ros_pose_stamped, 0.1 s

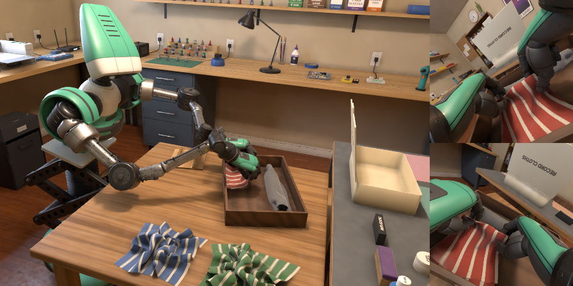R 732 -62 791, 7 27 -96, 95 28 14, 1, tips 16 41 123, 23 57 125, 7 57 124, -10 43 56, -22 42 51. L 724 29 798, 53 2 -85, -83 -18 -53, 1, tips 16 -40 123, 23 -56 125, 7 -56 124, -10 -43 56, -22 -41 51. Base. Camera 837 -1152 1425, -20 89 -42, 97 23 4
right_pose: {position: {x: 0.7324, y: -0.0619, z: 0.7909}, orientation: {x: -0.587, y: -0.798, z: -0.130, w: 0.054}}
right_gripper: {position: 0.0007}
right_thumb: {thumb_x: 0.0159, thumb_y: 0.0412, thumb_z: 0.1227}
right_index: {index_x: 0.0231, index_y: 0.0573, index_z: 0.1249}
right_middle: {middle_x: 0.0067, middle_y: 0.0566, middle_z: 0.1242}
right_ring: {ring_x: -0.0105, ring_y: 0.0427, ring_z: 0.0563}
right_little: {little_x: -0.0219, little_y: 0.0418, little_z: 0.0513}
left_pose: {position: {x: 0.7240, y: 0.0290, z: 0.7984}, orientation: {x: -0.740, y: 0.613, z: -0.208, w: 0.184}}
left_gripper: {position: 0.0010}
left_thumb: {thumb_x: 0.0157, thumb_y: -0.0397, thumb_z: 0.1228}
left_index: {index_x: 0.0234, index_y: -0.0556, index_z: 0.1248}
left_middle: {middle_x: 0.0068, middle_y: -0.0558, middle_z: 0.1242}
left_ring: {ring_x: -0.0100, ring_y: -0.0432, ring_z: 0.0559}
left_little: {little_x: -0.0218, little_y: -0.0415, little_z: 0.0511}
base: {forward: 0.0000, left: 0.0000, turn_left: 0.000}

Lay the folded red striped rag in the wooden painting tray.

right_pose: {position: {x: 0.7396, y: -0.0599, z: 0.7858}, orientation: {x: -0.577, y: -0.800, z: -0.150, w: 0.062}}
right_gripper: {position: 0.0004}
right_thumb: {thumb_x: 0.0169, thumb_y: 0.0543, thumb_z: 0.1175}
right_index: {index_x: 0.0218, index_y: 0.0499, index_z: 0.1223}
right_middle: {middle_x: 0.0060, middle_y: 0.0503, middle_z: 0.1213}
right_ring: {ring_x: -0.0107, ring_y: 0.0429, ring_z: 0.0562}
right_little: {little_x: -0.0212, little_y: 0.0416, little_z: 0.0513}
left_pose: {position: {x: 0.7328, y: 0.0312, z: 0.7915}, orientation: {x: -0.735, y: 0.619, z: -0.212, w: 0.177}}
left_gripper: {position: 0.0000}
left_thumb: {thumb_x: 0.0173, thumb_y: -0.0532, thumb_z: 0.1177}
left_index: {index_x: 0.0217, index_y: -0.0472, index_z: 0.1216}
left_middle: {middle_x: 0.0060, middle_y: -0.0492, middle_z: 0.1210}
left_ring: {ring_x: -0.0101, ring_y: -0.0428, ring_z: 0.0554}
left_little: {little_x: -0.0213, little_y: -0.0413, little_z: 0.0515}
